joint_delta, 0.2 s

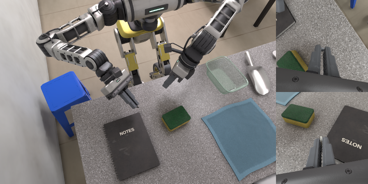R joints 76 75 -61 116 -99 51 3, 518 -258 76, 73 40 -55, 57 -80 17, 5. L joints 121 4 -112 68 -37 61 -87, 481 -110 79, 0 -49 -87, -66 65 -37, 7. Torso joints 222. Camera 807 -338 691, -47 16 -87, 34 94 -2

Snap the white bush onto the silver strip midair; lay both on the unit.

R480513509482583445356495 L488537517532507440515493
